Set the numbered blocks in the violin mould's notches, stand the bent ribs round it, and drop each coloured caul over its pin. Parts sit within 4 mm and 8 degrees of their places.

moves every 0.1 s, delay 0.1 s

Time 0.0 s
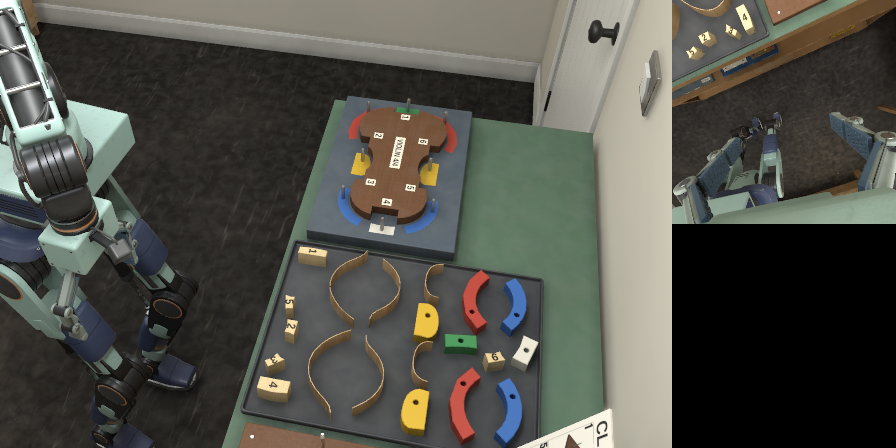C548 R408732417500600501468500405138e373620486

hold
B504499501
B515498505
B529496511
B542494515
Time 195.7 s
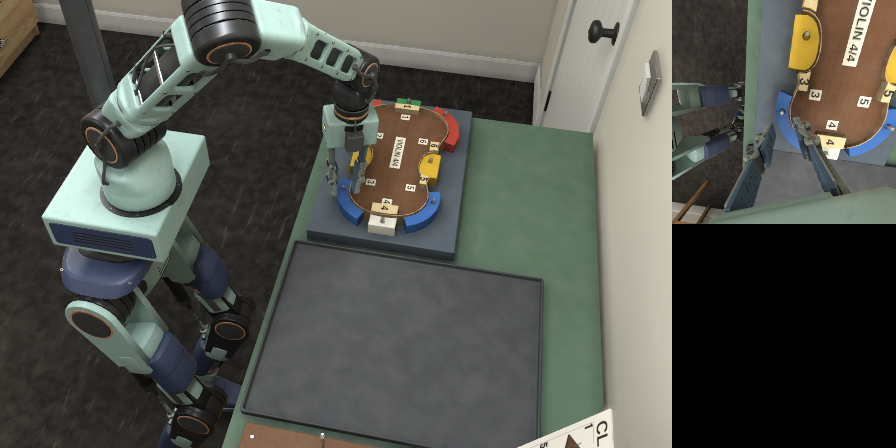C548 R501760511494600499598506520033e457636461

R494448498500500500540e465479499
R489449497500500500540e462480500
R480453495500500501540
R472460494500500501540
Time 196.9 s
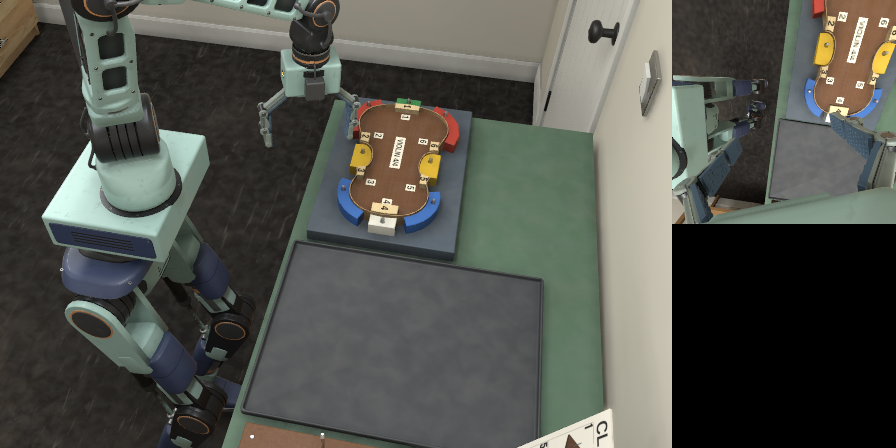C548 R485729506495600499598505520138e422621463

hold
hold
hold
hold
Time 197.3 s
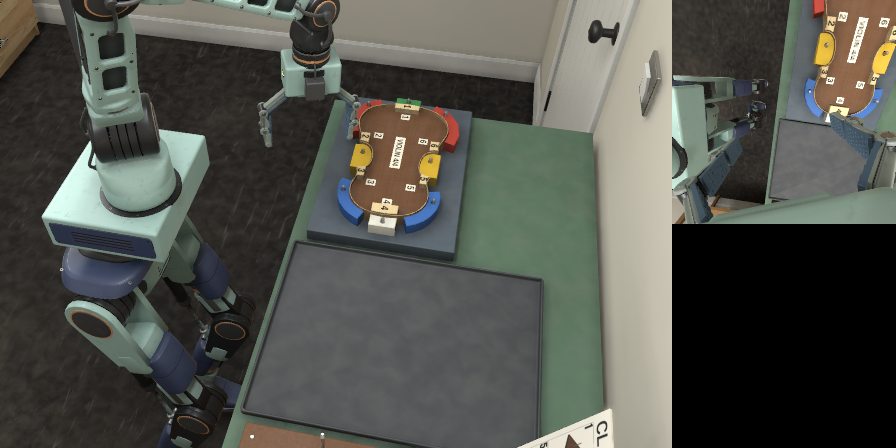C548 R485729506495600499598505520138e422621463

hold
hold
hold
hold
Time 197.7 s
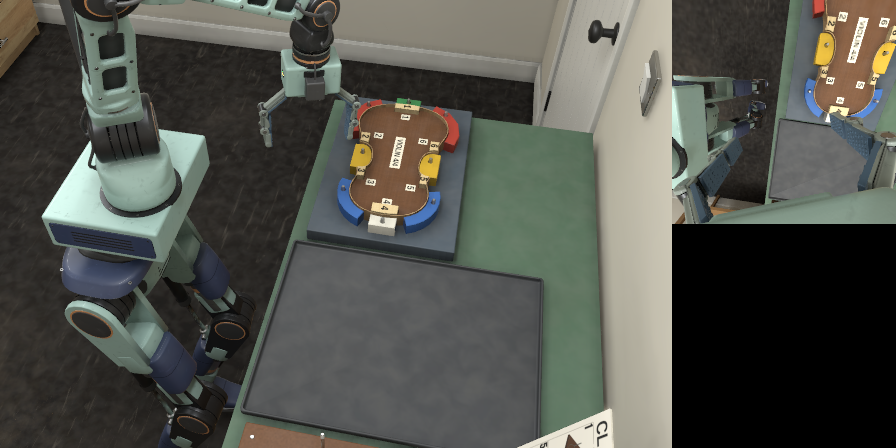C548 R485729506495600499598505520138e422621463

done
